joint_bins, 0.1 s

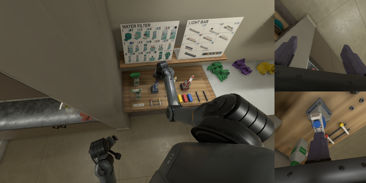R joints 9 5 49 84 -24 -97 -130, 372 -540 1077, -1 4 -100, -97 -26 0, 0. L joints -10 7 -30 120 2 -107 29, 309 91 1149, 0 0 -100, 0 100 0, 94. Torso joints 774. Base. Head -50 65. Camera 199 -47 1886, 28 -33 -90, -77 -64 0

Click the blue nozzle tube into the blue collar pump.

127 128 126 128 128 130 129 0 128 128 128 128 128 128 128 255 128 128 128 128 128 128
